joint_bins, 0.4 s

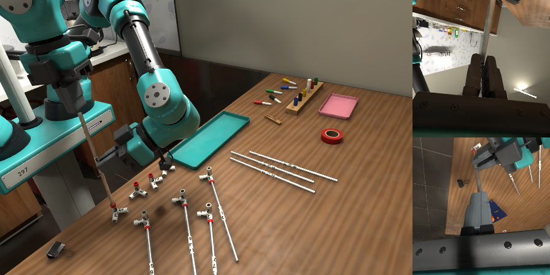R joints -21 20 109 -24 55 -75, 557 -172 301, 10 2 -99, 93 34 10, 0. L joints -24 62 69 43 83 59, 570 -161 147, -62 -66 -43, 72 -69 1, 7. Camera 1027 -472 533, -44 70 -55, 87 49 -8

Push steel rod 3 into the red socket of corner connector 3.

131 131 134 125 119 130 0 129 130 128 128 127 126 0
